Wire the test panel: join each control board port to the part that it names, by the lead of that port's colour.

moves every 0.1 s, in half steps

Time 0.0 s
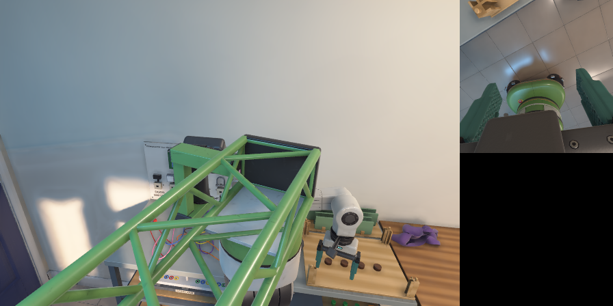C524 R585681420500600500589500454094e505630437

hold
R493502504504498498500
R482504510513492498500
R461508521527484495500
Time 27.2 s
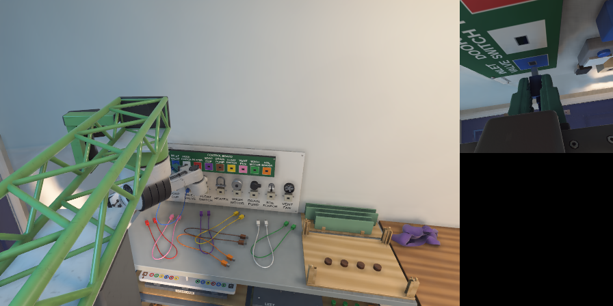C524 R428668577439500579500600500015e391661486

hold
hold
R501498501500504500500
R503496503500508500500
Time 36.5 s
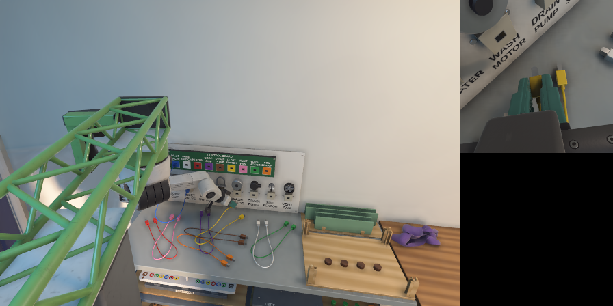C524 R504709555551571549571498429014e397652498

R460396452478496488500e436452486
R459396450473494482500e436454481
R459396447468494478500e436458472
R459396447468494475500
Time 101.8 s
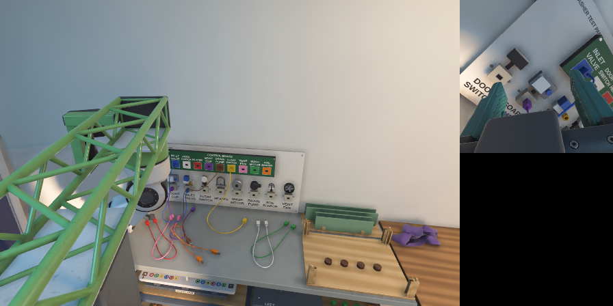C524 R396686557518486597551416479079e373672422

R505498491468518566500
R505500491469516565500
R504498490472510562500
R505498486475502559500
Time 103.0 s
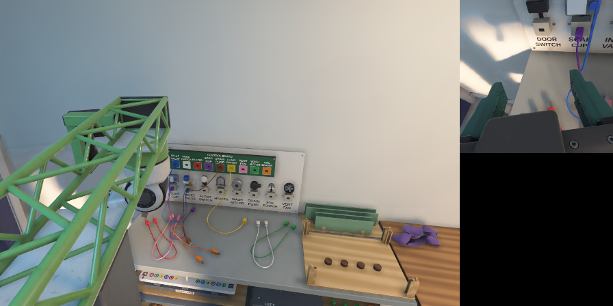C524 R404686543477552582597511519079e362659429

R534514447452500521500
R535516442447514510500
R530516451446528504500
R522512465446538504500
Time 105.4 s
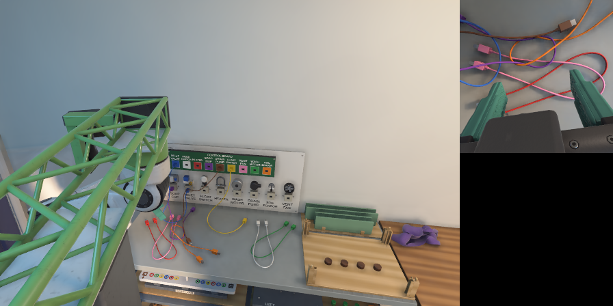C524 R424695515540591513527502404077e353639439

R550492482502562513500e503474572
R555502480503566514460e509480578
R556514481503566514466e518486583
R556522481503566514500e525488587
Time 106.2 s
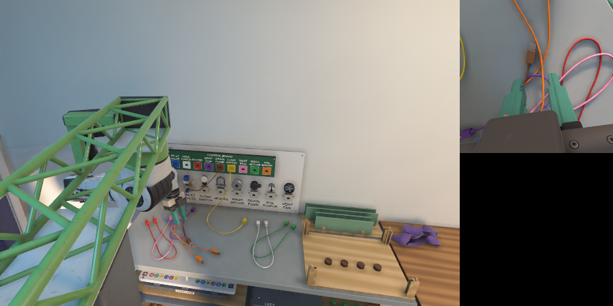C524 R446704508520597486435503424029e363634473

R537552490502560510500
R532558492502550507500
R522552494502530504500
R514538497
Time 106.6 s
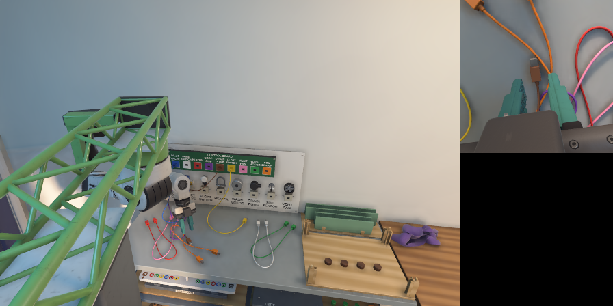C524 R451715507510598482415499447029e372638484

R504520498
R501506499501500499500
hold
hold
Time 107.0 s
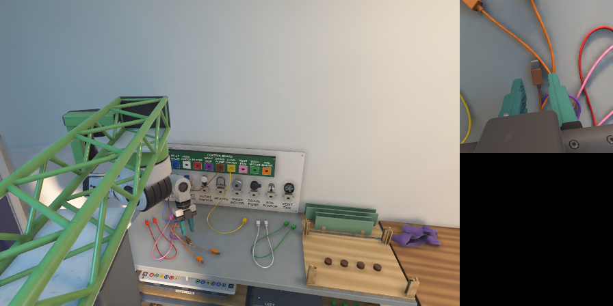C524 R452716507511598483415500447029e373639484

R499508501500500500492
R499518504497500500500e504504504
R499530507496500499500
R499538507497500497500
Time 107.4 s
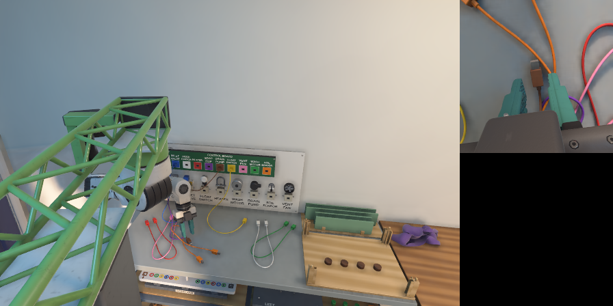C524 R452721508512597481415499447025e374641484

R499542504
R500540503499500499500
R500528503
R500516500
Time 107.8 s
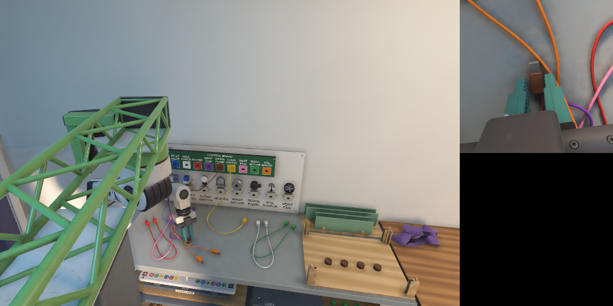C524 R451728509512597480415500447021e375645483

R500508500
hold
hold
R500498500500500500478
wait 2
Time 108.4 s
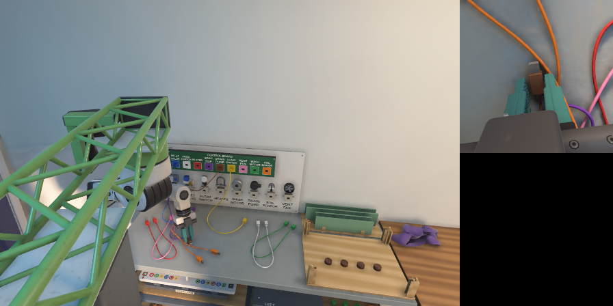C524 R451729509512597480415500447021e375646483

hold
hold
hold
hold
hold
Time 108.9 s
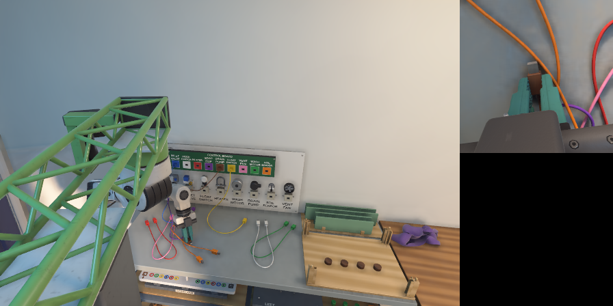C524 R451729509512597480415500447014e375646483

R503486497
R510468493
R533450482496496499500
R559444470489488497500
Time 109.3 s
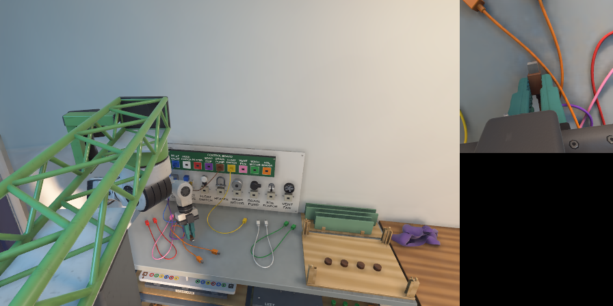C524 R456722506514597478416499445014e375644484

R573450467476472499500e533508532
R577462471466458501500e543520530
R574474480469452509500e550522534
R569484485476450519500e555516538
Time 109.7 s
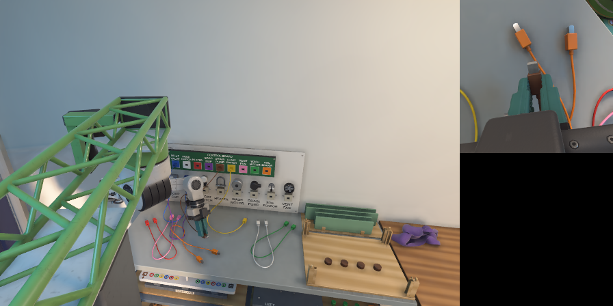C524 R472714501518591464437483425014e384647491

R566492491488452527500
R562496495501456531500
R561500500512460531500
R561504503519460526500
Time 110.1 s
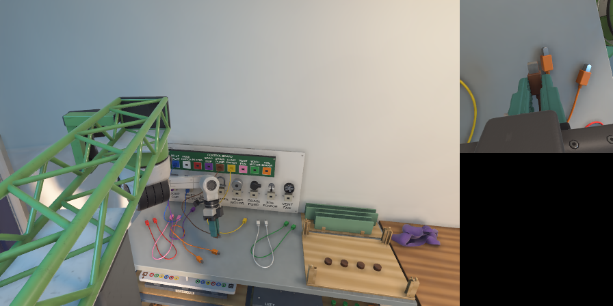C524 R485714500509595470468474409014e398647501

R564508505526458519500
R570512508531458508500e560500527
R580520512531458491500
R584528516528460479500
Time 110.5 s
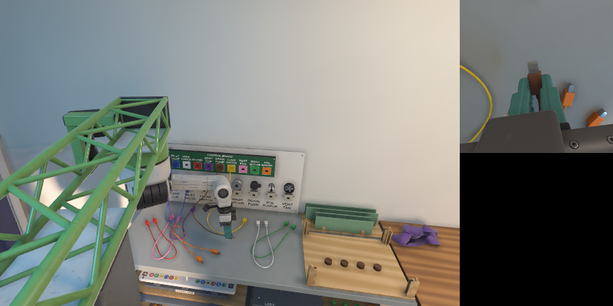C524 R501718502513599494498494400014e410648506

R577536518518470478500
R566540518509482481500
R546540516
R529536511501498496500
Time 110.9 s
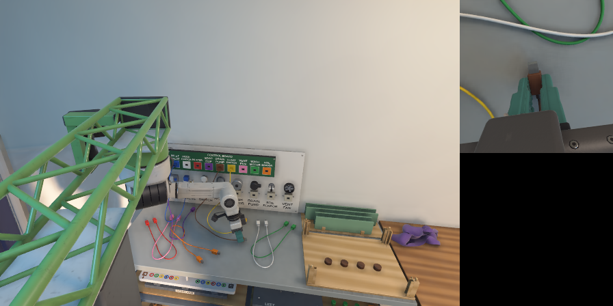C524 R512725505523597502509499400015e416657503

R514528505
R504518501
hold
hold
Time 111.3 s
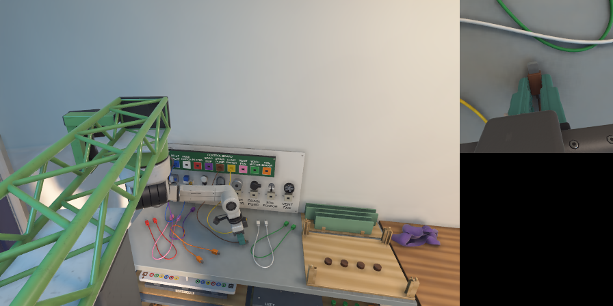C524 R514729506524597502509500400014e418659502

hold
R500500500500500500515
hold
hold
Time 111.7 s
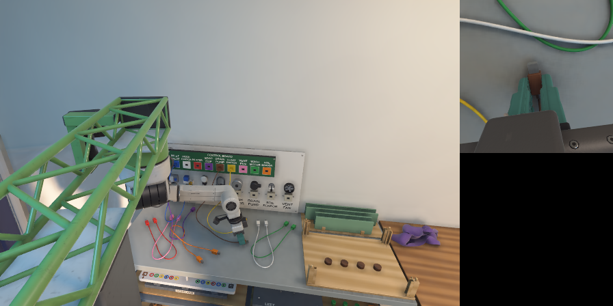C524 R514729506524597502509500400014e418659502

hold
hold
hold
R500498500
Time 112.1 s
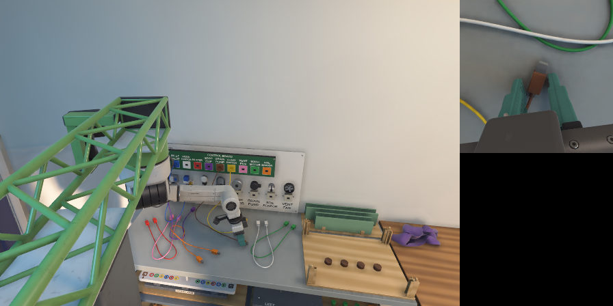C524 R514729506524597502509500400029e418659502

Re502492504
hold
R500500500
hold
hold
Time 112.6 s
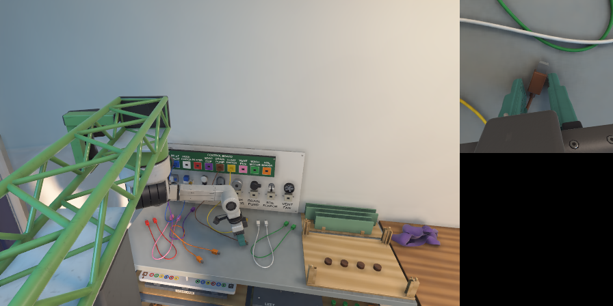C524 R514729506524597502509500400029e418658503

R497482497
R491460495
R477430487
R458412480501498499500
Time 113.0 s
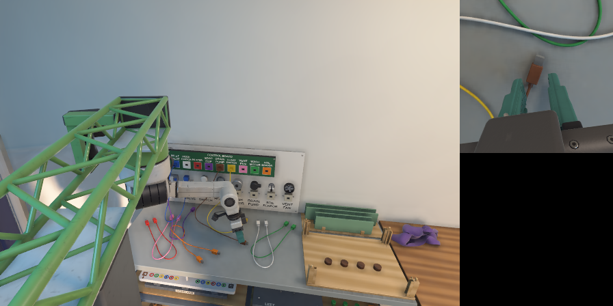C524 R512721504524597502509500400029e415655504

R436412478507496490500
R417426483511494480500e377474458
R406450494509488470500e352486421
R401468506503482467500e347492388
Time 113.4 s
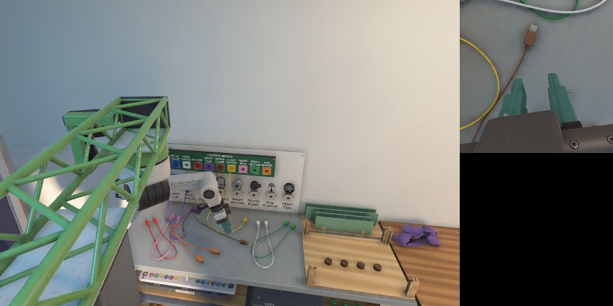C524 R498706501534594509513504401029e391650495

R399484517489476473500
R396496528475472482500
R401508538465466497500
R408512545458462510500
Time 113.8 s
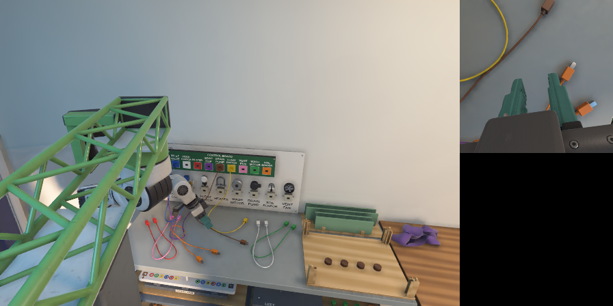C524 R474704507547588505535487407030e370647475

R421514552458460521500
R430516560463458528500e513464545
R441514565471454533500
R451514572484450534500
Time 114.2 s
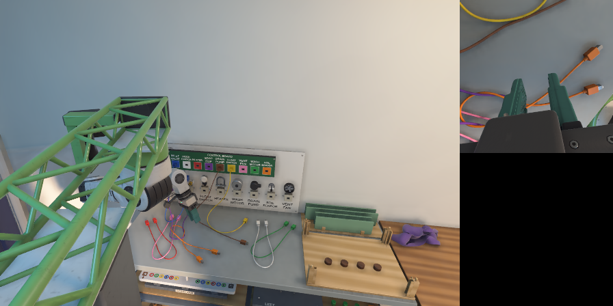C524 R459707519530595492565474429030e371640481

R463512577501446531500
R470510581516446526500
R480508583530448518500e513482524
R490506584541452509500e509496511
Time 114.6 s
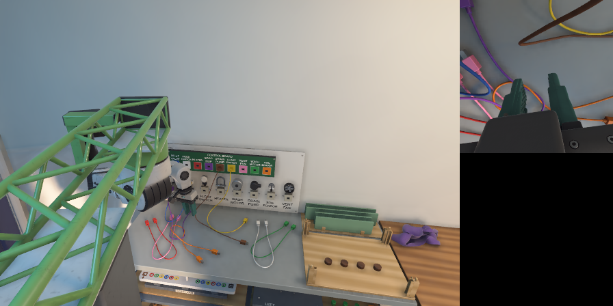C524 R452710536512599509591492459030e375636489

R494508585548458501500
R498512589549462497500
R500520593541470495500
R503526593530482495500e527532509
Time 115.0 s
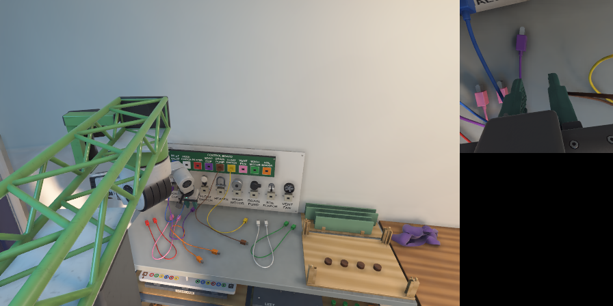C524 R451713555506591542599501485029e378642489

R502526571517492497500e527520515
R504520542
R505510518
hold
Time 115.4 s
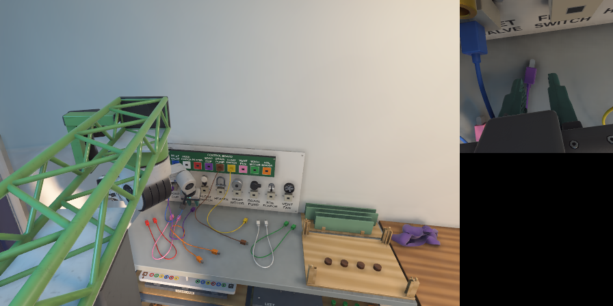C524 R452717566505587549599500489029e383645491

R500498500
hold
hold
R497506503506500500503
R495514509513500498500
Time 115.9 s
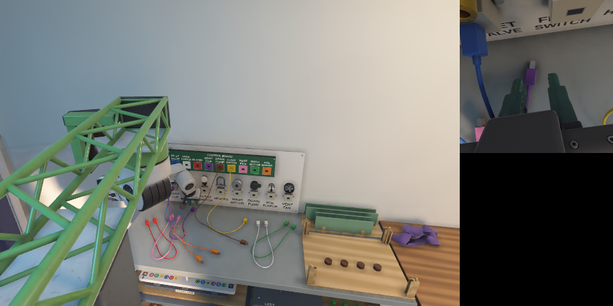C524 R452717566505587549599500489029e382645491

R490526513521500498500
R489532514527500498500
R493534513528500496500
R493532510528500496500
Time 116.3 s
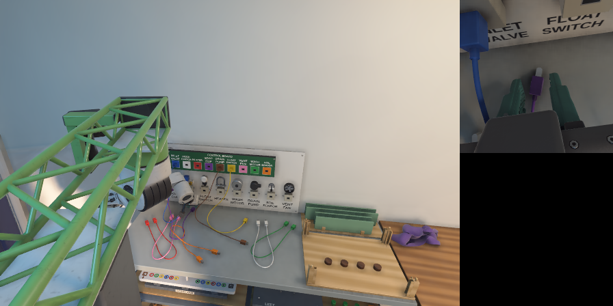C524 R450723569507578562599500489032e382653484

R496526504518500498500e502532474
R499516501
R500508500
hold
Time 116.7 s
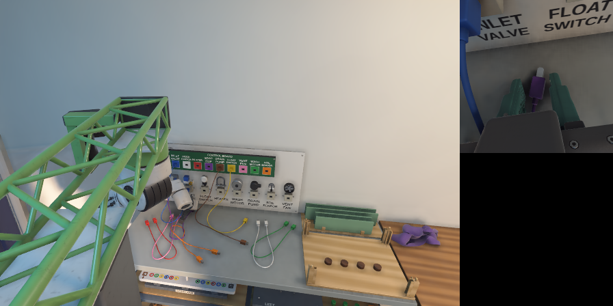C524 R449728570508571570599500489032e382658481

hold
R500500500500500500467
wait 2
R500498500
hold
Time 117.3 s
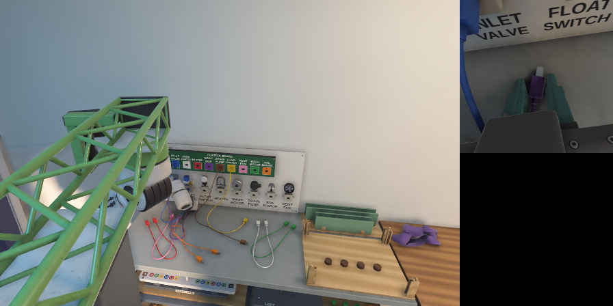C524 R449728570508571570599500489021e382658481

hold
hold
hold
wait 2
R498492484
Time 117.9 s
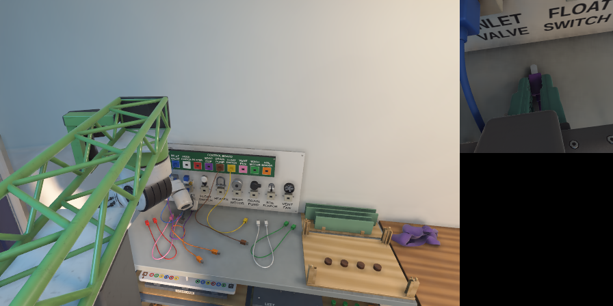C524 R449728570508571570599500489015e382658481

R499478469501500499500
R513450460508504494500
R533422462515508487500e469498463
R543408472519512468500e466496457
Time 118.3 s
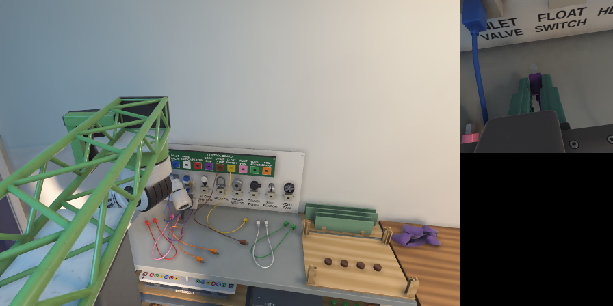C524 R452718562513566574599496486015e377658474

R545404485518514451500e465494453
R539410490508510439500e465486461
R534420491495508435500
R524430492487504432500
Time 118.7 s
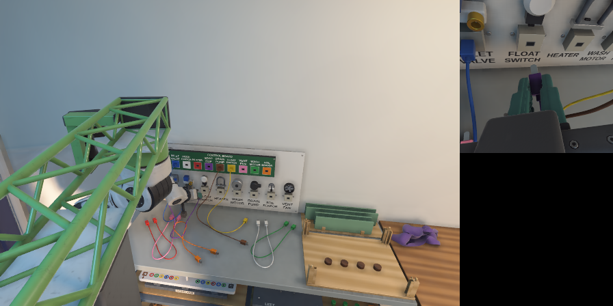C524 R461700559542551575589459478015e370655467

R518436495481502433500
R517440497478502433500
R514442500477502434500
R513442501478502436500
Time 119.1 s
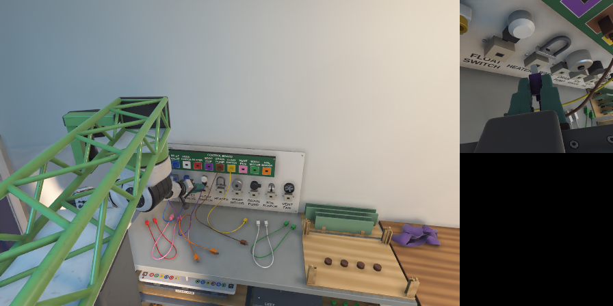C524 R464687559564536568558420488015e364644468

R514442502483504437500
R514438502485508437500e503416552
R514434505486510440500e513436548
R516440524489510451500e523456549
